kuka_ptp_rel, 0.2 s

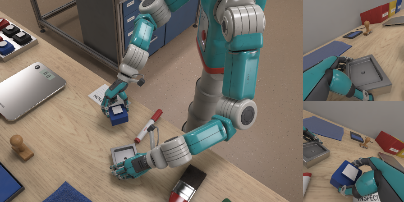R joints 63 -10 -86 64 32 -47 80, 351 197 61, -10 45 -89, 96 27 2, 45, tips 10 4 82, 16 59 83, 4 59 83, -6 26 38, -14 25 34. L joints -3 30 29 86 63 -55 2, 331 340 21, 31 -48 -82, -88 -46 -6, 63, tips 10 8 81, 15 -72 81, 2 -72 81, -9 -68 80, -19 -66 69. Torso joints 457. Camera 317 707 690, -8 -65 -75, -100 10 3

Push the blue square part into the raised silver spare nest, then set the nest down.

R: PTP_REL {A1 0.01, A2 -0.03, A3 0.00, A4 -0.07, A5 0.04, A6 0.03, A7 -0.04}
R: GRIP(30.4)
L: PTP_REL {A1 0.04, A2 0.01, A3 -0.02, A4 -0.05, A5 0.00, A6 0.00, A7 -0.01}
L: GRIP(54.0)
L: SET_thumb({thumb_x 0.3, thumb_y -10.2, thumb_z -1.8})
L: SET_index({index_x 0.1, index_y 7.2, index_z -0.1})
L: SET_middle({middle_x 0.0, middle_y 6.1, middle_z -0.4})
L: SET_ring({ring_x 0.2, ring_y 2.9, ring_z 0.0})
L: SET_little({little_x 0.0, little_y 1.8, little_z 1.0})
